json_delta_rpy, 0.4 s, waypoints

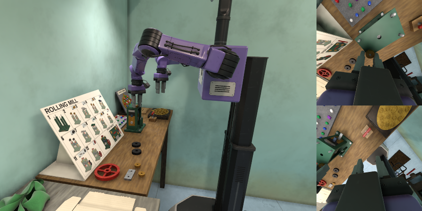R 370 -211 232, 0 1 -100, -63 -78 0, 40. L 485 -24 173, 1 -1 -100, -73 -68 0, 27. Base. Camera 214 1000 452, 13 -96 -25, -99 -15 4

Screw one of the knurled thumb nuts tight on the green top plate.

{"right": {"position": {"x": 0.5, "y": 0.8, "z": 0.2}, "rotation": {"roll": -0.1, "pitch": 0.0, "yaw": 0.0}}, "left": {"position": {"x": 5.2, "y": -8.1, "z": 0.7}, "rotation": {"roll": 0.4, "pitch": -0.3, "yaw": -0.5}, "grip": 0.13}}
